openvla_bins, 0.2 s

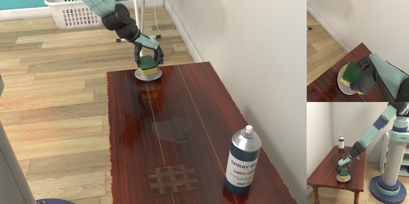R -21 -156 1174, 3 80 60, 92 -25 29, 49, tips 15 11 125, 21 75 126, 4 74 125, -13 71 122, -28 85 109. Camera 1095, -3 -80 -60

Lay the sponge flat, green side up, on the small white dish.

129 128 129 128 128 128 89 128 128 128 128 128 128 128 128 128 128 128 128 128 128 128
